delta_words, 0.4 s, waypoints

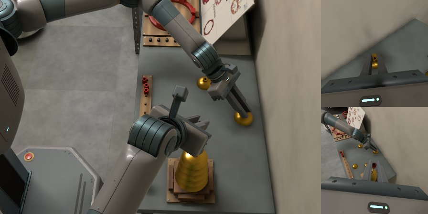R 94 771 476, 42 71 57, 80 0 -60, 16. L 296 1095 717, 60 71 -38, -53 0 -85, 17. Base. Camera 1134, 0 83 56, 100 0 0

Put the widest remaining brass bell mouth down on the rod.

R down 77 tipaway 0 close 4 L left 13 up 62 near 10 cw 8 close 7 B500500500
